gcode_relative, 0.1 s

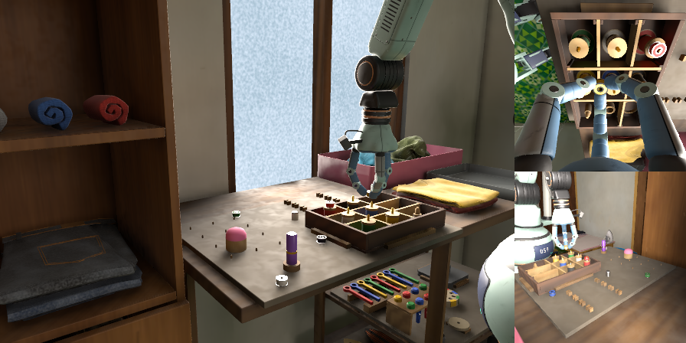R 316 -124 115, 2 0 -100, 64 -77 1, 15, tips 0 -15 146, 13 7 146, -14 8 146. Base. Camera 1 731 366, 57 -79 -23, -81 -59 -2

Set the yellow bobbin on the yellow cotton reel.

G91 G1 X-11.6 Y-6.3 Z-5.8 A0.0 B0.0 C0.0 S0.4
